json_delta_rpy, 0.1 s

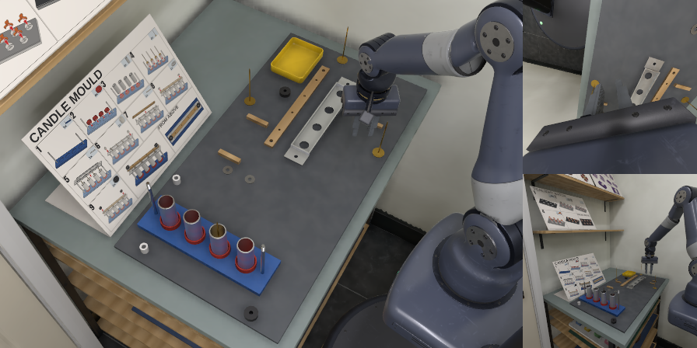R 408 -126 163, 0 1 -100, 77 63 0, 24. Base. Camera 102 642 1166, 34 -44 -83, -79 -62 1

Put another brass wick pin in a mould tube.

{"arm": {"position": {"x": -5.6, "y": -19.3, "z": -0.7}, "rotation": {"roll": 0.2, "pitch": 0.2, "yaw": -2.7}}}
